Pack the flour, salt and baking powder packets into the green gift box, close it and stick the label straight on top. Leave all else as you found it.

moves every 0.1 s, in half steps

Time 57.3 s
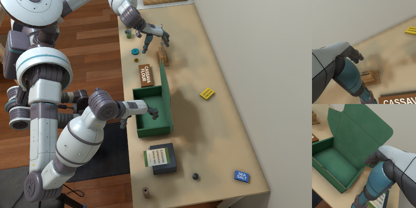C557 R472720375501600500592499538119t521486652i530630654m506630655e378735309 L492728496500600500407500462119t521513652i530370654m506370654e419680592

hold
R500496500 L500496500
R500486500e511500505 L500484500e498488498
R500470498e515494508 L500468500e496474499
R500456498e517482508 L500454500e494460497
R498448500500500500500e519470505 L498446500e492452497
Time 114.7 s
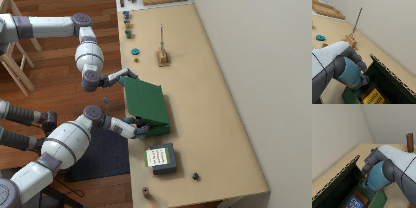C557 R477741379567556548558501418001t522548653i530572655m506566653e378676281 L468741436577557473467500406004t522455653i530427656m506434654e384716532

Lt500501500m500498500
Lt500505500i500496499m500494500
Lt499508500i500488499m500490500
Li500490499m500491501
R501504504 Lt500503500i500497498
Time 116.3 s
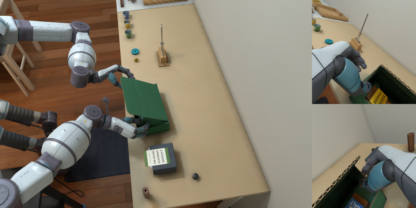C557 R477741380567557548558501419000t521548653i530570655m506566653e378676281 L455736441577558473467500406047t521475653i530408655m506408655e374730537

L519478552495520505500t500511500i500490500m500490500e462472576
L540480541493530509500t500511500i500490500m500490500e462464576
L549478534491534509500t500511500i500490500m500489500e461462570
L550480529491534511500t500511500i500489500m500489500e464460565
L548482528489534512500t500511500i500489500m500489500e469462555
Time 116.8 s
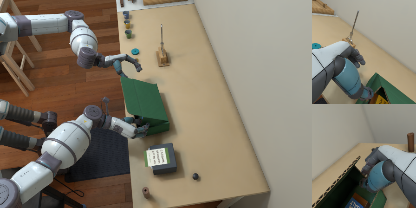C557 R477741380567557548558501419000t521548653i530570655m506567653e378676281 L463731451564560453446492416081t521493653i530391655m506391655e366721554

L549480522489534512500e474464546
L553482517489536512500e483464535
L556484509489536512500e493466523
L555488503489534512500e504468512
L556488494490532514500e516470498
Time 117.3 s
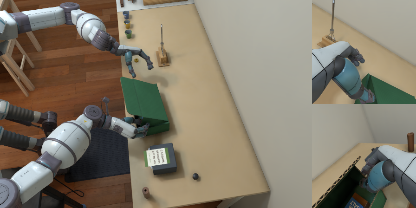C557 R477741380567557548558501419000t521548653i530570655m506567653e378676281 L475727453541561432426479436096t521500653i530384655m506384655e363713561

L557492486492532513500e526472486
Rt501508498i500490497m500498499 L557498476492532515500e537476475
L556502466492532517500e545480462
L555506456493530519500e554484448
L554508448493530519500e558488436
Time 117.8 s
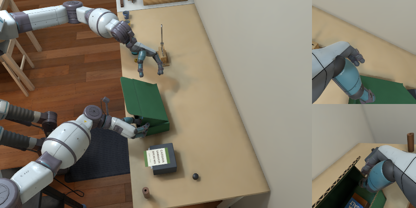C557 R477741380567557548558501419000t522547653i530569655m506566653e378676281 L488726446512560421415464460096t521500653i530384655m506384655e372707554

L549518443493528521500e560494425
L546518439493528521500e561494417
L542524436495526521500
L540526436497526523500
L536528437497526523500
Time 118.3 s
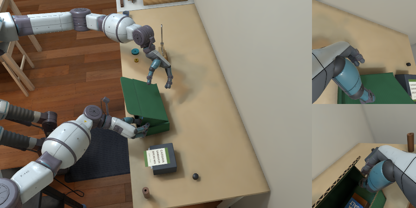C557 R477741380567557548558501419000t522547653i531569655m506566653e378676281 L497731431480555419417446484096t521500653i530384655m506384655e388706532

L530526439497524521500
L523526448498518516500
L517520461500514514500e532476423
L511512476499508508500e520478453
hold
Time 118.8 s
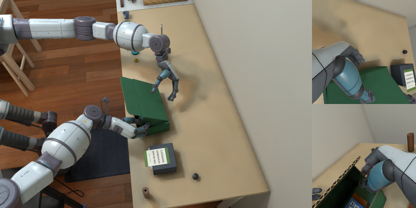C557 R477741380567557548558501419000t522547653i531569655m506566652e378676282 L502736419460548422424435498096t521500653i530384655m506384655e398702510

hold
L498502502502500500500
L500502500
hold
L498502500
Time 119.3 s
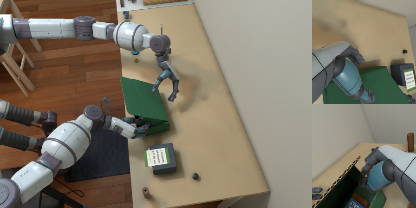C557 R477741380567557548558501419000t522547653i531569655m506566652e378676281 L502736419460549423424435498096t521500653i530384655m506384655e398702509

L486508504500496500500
L475516505498490502500
L467520509498488502500
L469518506498490502500
L474518504
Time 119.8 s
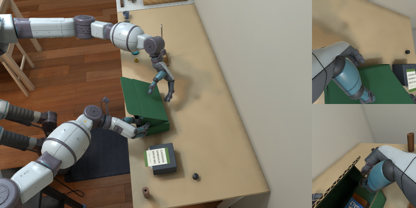C557 R477741380567557548558501419000t522547653i531569655m506566652e378676281 L496739420465548420425434493096t521500653i530384655m506384655e393706519

Rt500507498i499493497m500500501 L484518498500498502500
Rt500502499i500498499m500500501 L492510499
Rt500499500i500501500m500500499
Rm500501499 L498502498500500500500
Rt500499500i500501500 L500502498
Rt500499500i500501500m500502500
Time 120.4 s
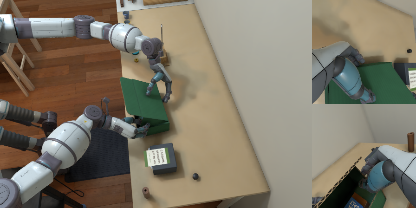C557 R477741380566557548558501419003t522545653i530571655m506567652e378676281 L494742420465548419426433492097t522501653i530384655m506384655e392708521

Rt500497500i500503500m500503500 Lt498499500
Rt500494500i500507500m500508501
Rt500493500i500507500m500509502
Ri500504500
Rm500504501
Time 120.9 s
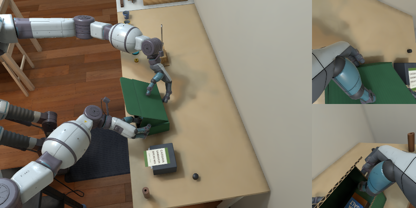C557 R477741380566557548559501419019t522538653i531579655m506577654e378676282 L494742420465548419426433492097t522501653i530384655m506384655e392708521

Ri499500500 Lt497498500
R498500498
R485496494500496500500t500497500i500503500m500503500
R470492490500490500500
R462488487500488500500
R462488485500488500500 Lt497497500
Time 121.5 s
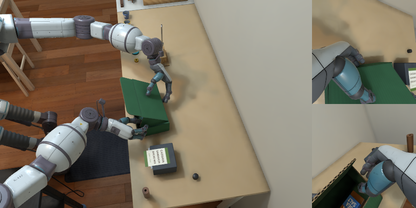C557 R473740379564557551562501421025t522535653i530581655m506580654e373676277 L494742420465548419426433492097t522501653i530384655m506384655e392708521

R472486475500490500500
R483484462500492500500 Lt497498500
R496482444
R507480436500496500500e436502462
R530470452494486497500
